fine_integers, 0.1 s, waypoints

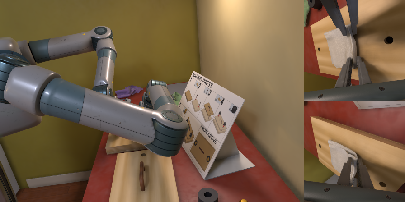R 531 -44 61, -4 61 -79, -44 -73 -53, 16. L 451 1 62, 37 39 -84, -44 -73 -53, 16. Base. Camera 79 -952 565, 47 81 -36, 83 -54 -14
53113,-4444,6143,-24462,5449,2430,1633,45128,134,6183,-25043,7396,-3497,1612,0,0,0

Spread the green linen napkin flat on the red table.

52425,-5406,6032,-24546,5499,2515,1632,44574,-860,6003,-25137,7388,-3581,1612,2,0,-2
